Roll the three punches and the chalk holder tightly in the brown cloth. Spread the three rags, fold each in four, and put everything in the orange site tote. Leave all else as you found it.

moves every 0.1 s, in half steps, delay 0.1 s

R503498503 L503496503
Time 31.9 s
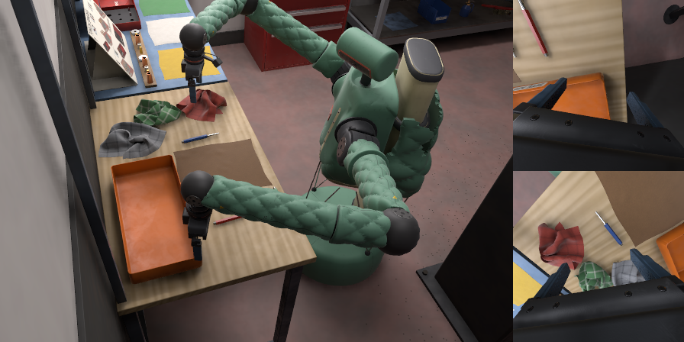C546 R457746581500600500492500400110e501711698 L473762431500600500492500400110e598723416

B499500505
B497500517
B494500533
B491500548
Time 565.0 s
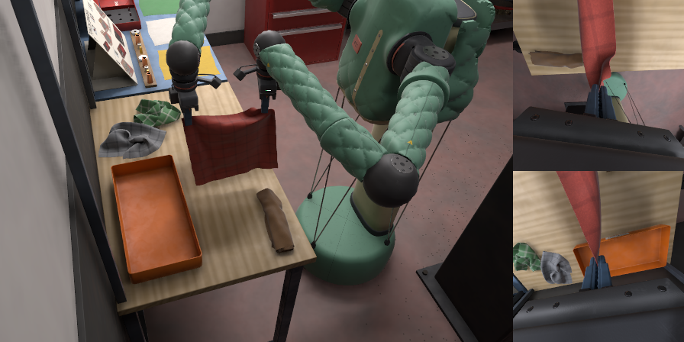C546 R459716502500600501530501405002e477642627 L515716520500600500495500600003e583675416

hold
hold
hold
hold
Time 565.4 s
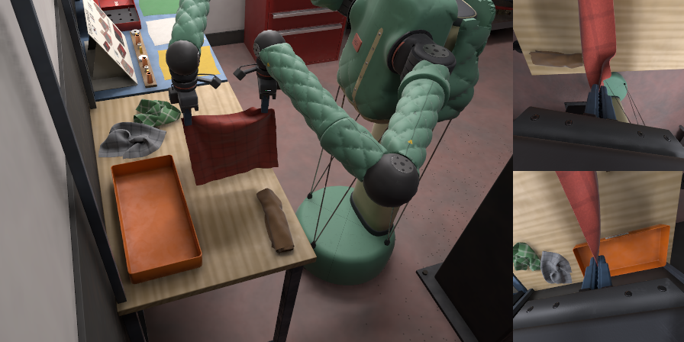C546 R459715501500600500530500405002e477641626 L515715520500600500495500600003e583675416

hold
hold
hold
hold
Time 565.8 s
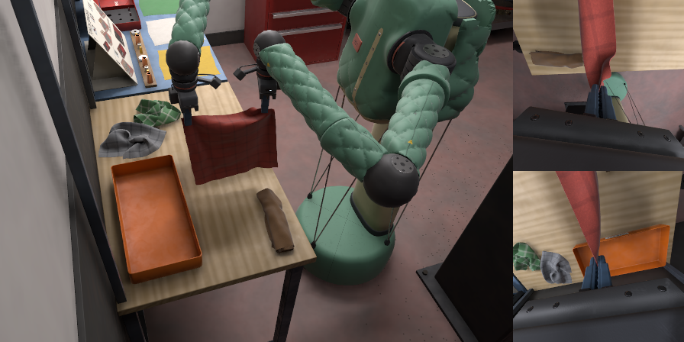C546 R459715501500600500530500405002e477641626 L515715520500600500495500600003e583675416

hold
hold
hold
hold
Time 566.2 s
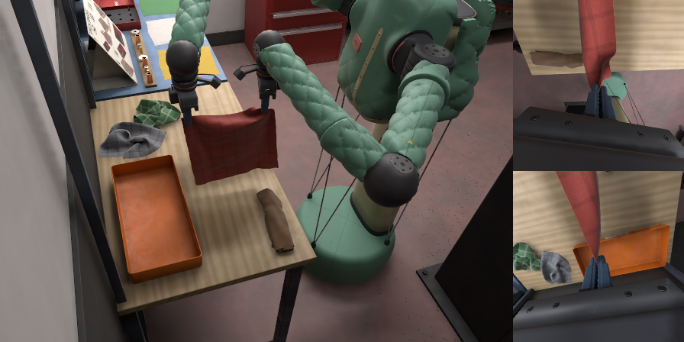C546 R459715501500600500530500405002e477641626 L515715520500600500495500600003e583675416

hold
hold
R502498504 L502498504500502500500
R500500508499500499500 L500500508
R498504514 L499504513500502500500
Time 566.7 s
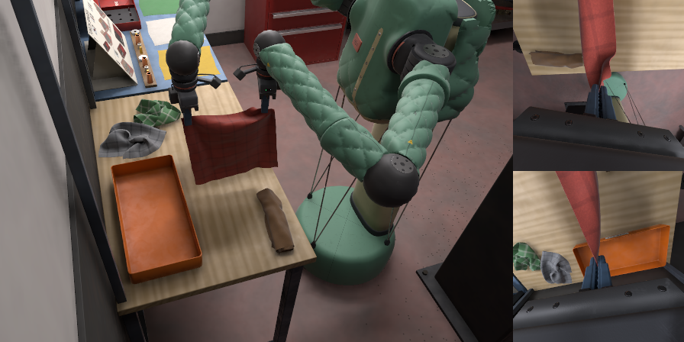C546 R459716501500600500530500405002e477641626 L515716520500600500495500600003e583675416

R496510523496498499500 L497510521499504499500
R493516529 L495516530499506499500
R491520534496500499500 L492522536500508500500
R491522537496500499500 L493524534500508500500
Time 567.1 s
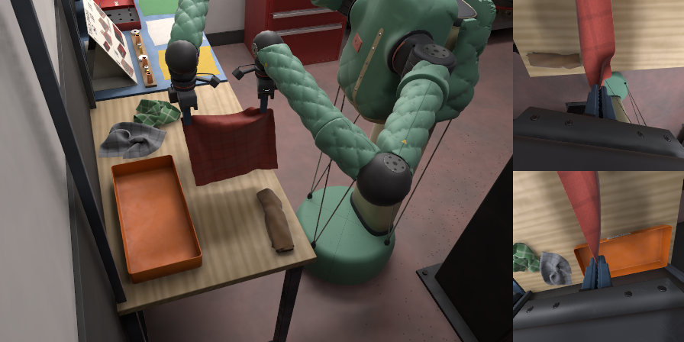C546 R457718505500600498531498405002e476643631 L514718523500600500498500600003e579676418

R491524537496500499500 L493524534500508500500
R492524536496500499500e490526523 L492522536499508501500
R491524537497500497500e490526523 L492524536500506503500
R491524537497500497500e490528523 L492524536500506500500
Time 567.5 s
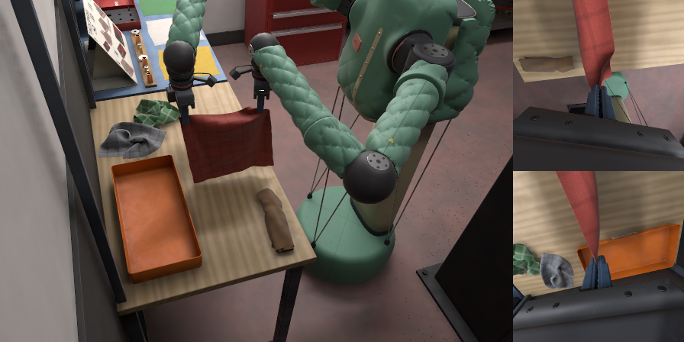C546 R455724512501600495531495405002e473646639 L512724530500600500504500600003e572679421

R491524537496500499500e490528523 L492526536500506500500
R491526537496500499500 L491526537500506500500
R489524536496500499500 L492526536500506500500
R492526536 L493526534500506500500
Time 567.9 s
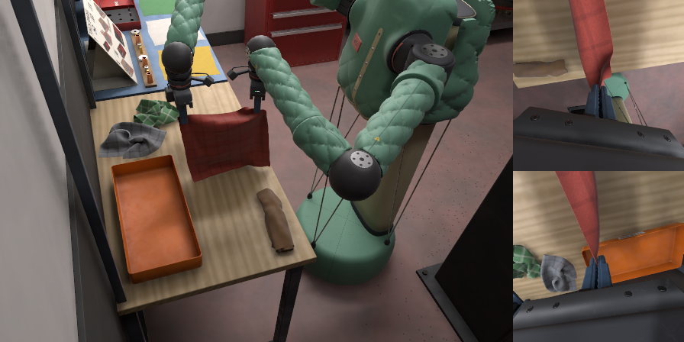C546 R453729519503600493531492405002e472649647 L510729537500600500508500600003e565682425

R492528533497500500500 L493526534501504501500
R492528533 L493528534501504501500e469516520
R492528533497500500500e492532517 L492530533500504500500
R492530533e492530517 L492530530500504500500
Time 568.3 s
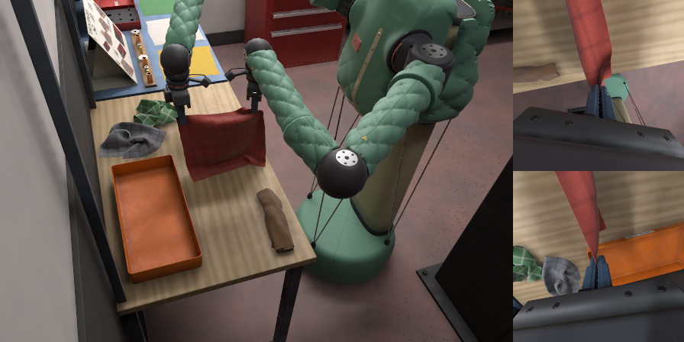C546 R450736526503600491530490405002e471653653 L508736544500600500511500599003e559685429

R490528532497500497500e494524519 L493528532500504500500
R493534532497500497500e494534516 L496534531500504500500
R492530533 L493530532499504501500
R493530532497500500500 L492530530499504501500
